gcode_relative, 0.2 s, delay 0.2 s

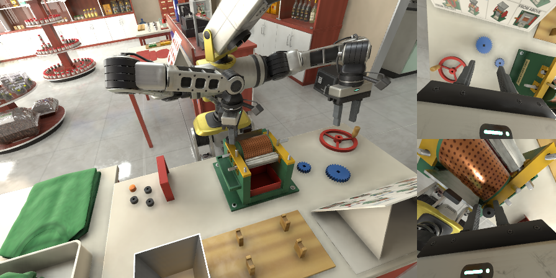R 267 -35 198, 0 0 -100, 87 -49 0, 30. L 344 328 232, 20 1 -98, 4 -100 0, 50. Base. Camera 809 -192 661, -77 10 -63, 21 97 -11

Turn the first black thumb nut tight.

T1 G91 G1 X1.5 Y-8.5 Z0.0 A0.0 B0.0 C0.0 S29.0
